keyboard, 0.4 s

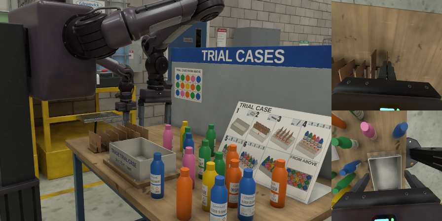R -41 248 1062, -4 100 -3, -82 -5 -57, 100. L -218 381 1589, 0 100 0, 82 0 57, 2. Base. Camera 1290, 0 19 98, 100 -1 0

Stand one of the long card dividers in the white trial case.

R> a1 s1 x59 L> d5 r69 s38 q2 x2
